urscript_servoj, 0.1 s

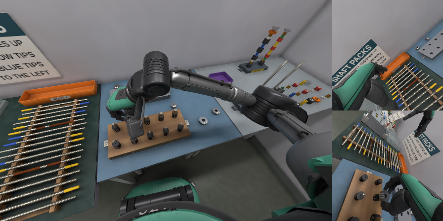R joints 73 30 -66 127 57 -77 13, 385 62 97, 14 -4 -99, 31 95 0, 27, tips 15 24 125, 24 66 125, 6 65 126, -10 42 56, -22 42 51. L joints 18 66 36 127 75 -104 22, 408 386 247, 0 0 -100, -100 0 0, 96, tips 15 12 123, 21 -106 124, 4 -106 125, -13 -107 122, -28 -104 102. Torso joints 186. Camera 165 -15 420, 57 -14 -81, -18 -98 4
servoj([1.2666, 0.5155, -1.1504, 2.2170, 0.9933, -1.3511, 0.2331]) # right
rq_move(184) # right
set_thumb([0.015, 0.024, 0.125]) # right
set_index([0.024, 0.066, 0.125]) # right
set_middle([0.006, 0.065, 0.126]) # right
set_ring([-0.010, 0.042, 0.056]) # right
set_little([-0.022, 0.042, 0.051]) # right
servoj([0.3090, 1.1566, 0.6209, 2.2202, 1.3103, -1.8159, 0.3893]) # left
rq_move(0) # left
set_thumb([0.015, 0.012, 0.123]) # left
set_index([0.021, -0.106, 0.124]) # left
set_middle([0.004, -0.106, 0.125]) # left
set_ring([-0.013, -0.107, 0.122]) # left
set_little([-0.028, -0.104, 0.102]) # left
set_torso([0.186])

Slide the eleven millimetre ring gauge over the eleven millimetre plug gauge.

servoj([1.2544, 0.5128, -1.1633, 2.2013, 0.9754, -1.3337, 0.2227]) # right
rq_move(224) # right
set_thumb([0.016, 0.037, 0.121]) # right
set_index([0.023, 0.060, 0.124]) # right
set_middle([0.006, 0.059, 0.124]) # right
set_little([-0.021, 0.042, 0.051]) # right
